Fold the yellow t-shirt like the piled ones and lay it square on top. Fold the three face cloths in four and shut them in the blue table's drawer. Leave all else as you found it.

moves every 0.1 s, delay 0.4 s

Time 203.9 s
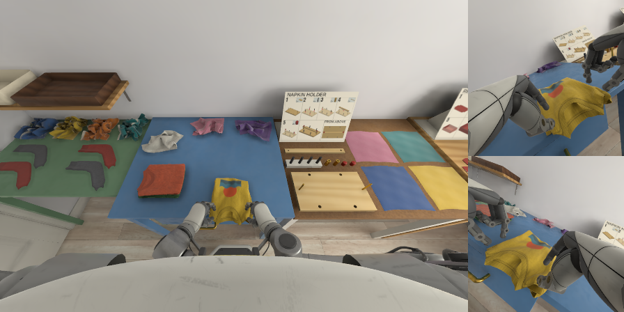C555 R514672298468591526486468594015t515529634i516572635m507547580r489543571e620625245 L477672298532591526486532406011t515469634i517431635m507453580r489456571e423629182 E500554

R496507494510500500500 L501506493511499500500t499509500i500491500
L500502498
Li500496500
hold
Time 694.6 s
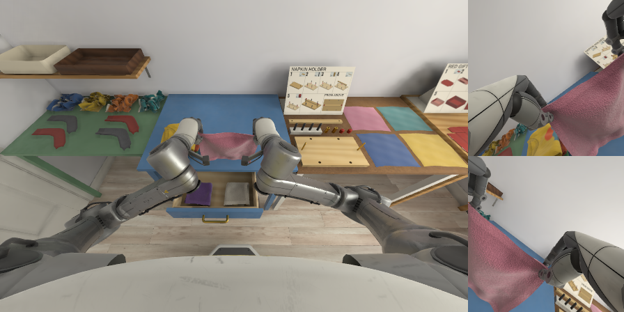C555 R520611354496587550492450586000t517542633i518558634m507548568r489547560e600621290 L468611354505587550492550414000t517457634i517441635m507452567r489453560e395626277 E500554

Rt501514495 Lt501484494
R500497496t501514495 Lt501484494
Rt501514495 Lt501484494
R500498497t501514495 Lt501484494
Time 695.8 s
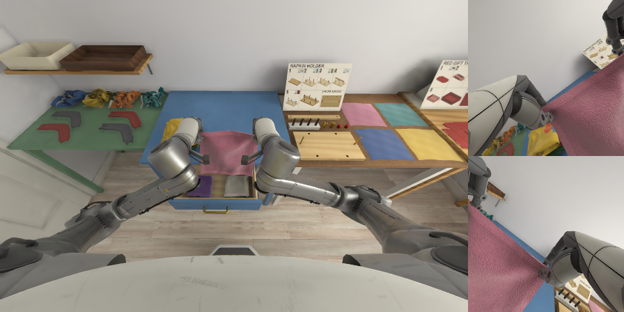C555 R520611354496587549492450586000t517542633i518558634m507548568r489547560e600621288 L468611354505587549492550414000t517457634i517441635m507452567r489453560e395626276 E500554

Rt501514495 Lt501484494
Rt501514495 Lt501484494
Rt501514495 Lt501484494
Rt501514495 Lt501484494
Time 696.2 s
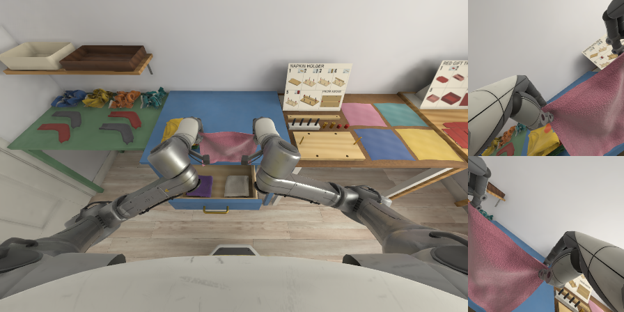C555 R520611354496587550492450586000t517542633i518558634m507548568r489547560e600621289 L468611354505587549492550414000t517457634i517441635m507452567r489453560e395626277 E500554

Rt501514495 Lt501484494
Rt501514495 Lt501484494
Rt501514495 Lt501484494
Rt501514495 Lt501484494
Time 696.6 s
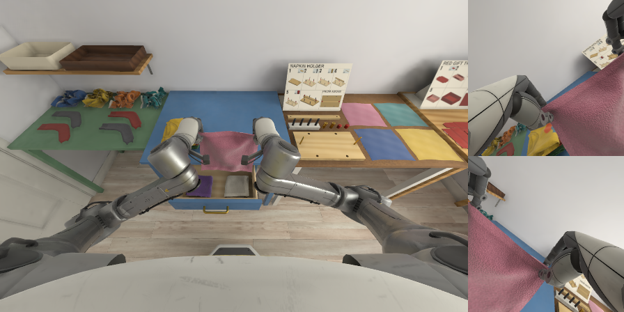C555 R520611354496587550492450586000t517542633i518558634m507548568r489547560e600621289 L468611354505587549492550414000t517457634i517441635m507452567r489453560e395626277 E500554

Rt501514495 Lt501484494
Rt501514495 Lt501484494
R500503498t501514495 L500503498t501484494
R500511497t501514495 L500511497t501484494
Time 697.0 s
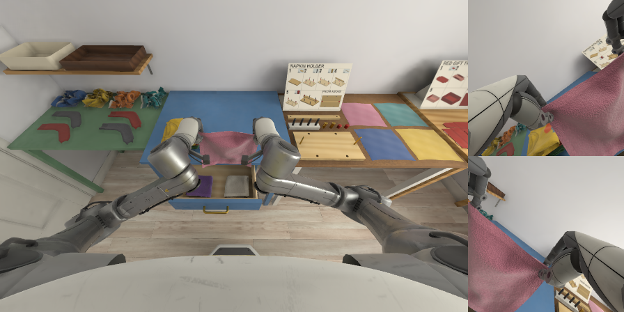C555 R520611354496587550492450586000t517542633i518558634m507548568r489547560e600621289 L468611354505587549492550414000t517457634i517441635m507452567r489453560e395626277 E500554

R500518496t501514495 L500517496t501484494
R500520496t501514495 L500519496501500500500t501484494
R500520498t501514495 L499519498t501484494
R499520499501501501500t501514495e503504490 L499520499t501484494
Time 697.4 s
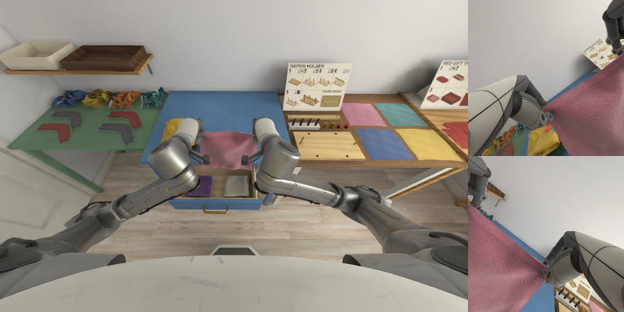C555 R520612354496587550492450586000t517542633i518558634m507548568r489547560e600621288 L468612354505587549492550414000t517457634i517441635m507452567r489453560e395626276 E500554

R499520500t501514495 L499520500t501484494
R499520500500500500500t501514495 L499520500t501484494e496501491
R500519502t501514495 L499519502t501484494
R500517505t501514495 L499517505t501484494
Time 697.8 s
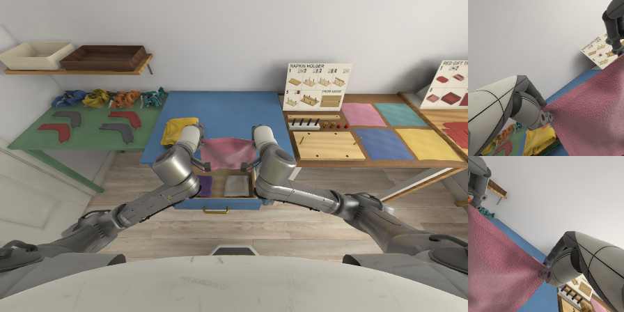C555 R520620353496587550492450586000t517542633i518558634m507548568r489547560e602624283 L468620354505587550492550414000t517457634i517441635m507452567r489453560e394629270 E500554

R500514510t501514495 L500514510500500500500t501484494
R500510515t501514495 L501510515t501484494
R501507518t501514495 L501506518t501484494
R501505519t501514495e500494510 L500504519t501484494
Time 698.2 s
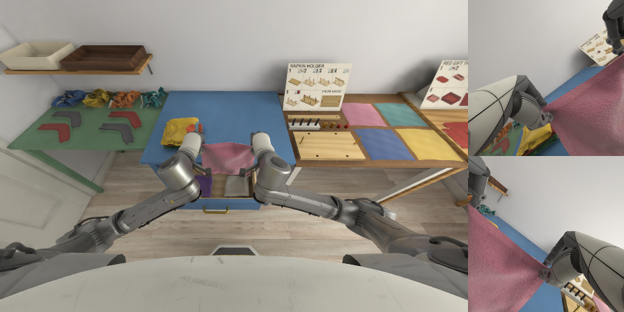C555 R520628354496587550493450586000t517542633i518558634m507548568r489547560e603626279 L467629354505587550492550414000t517457634i517441635m507452567r489453560e392630265 E500554

R501504518t501514495e500493511 L500504518t501484494
R500503518t501514495 L500504518t501484494
R501504518t501514495 L500504518t501484494
R501505519t501514495 L501505518t501484494e503496513
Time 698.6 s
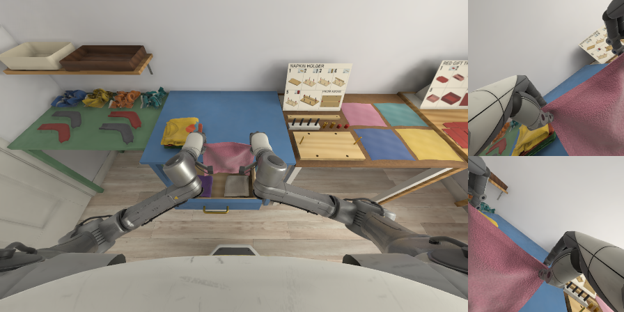C555 R520634360496587550493450586000t517542633i518558634m507548568r489547560e602626280 L467634360505587550492550414000t517457634i517441635m507452567r489453560e394630266 E500554

R501505519t501514495 L501505519t501484494
R501504519t501514495 L501504519t501484494
R500504518t501514495 L501504518t501484494
R501504518t501514495e497495510 L501504518t501484494
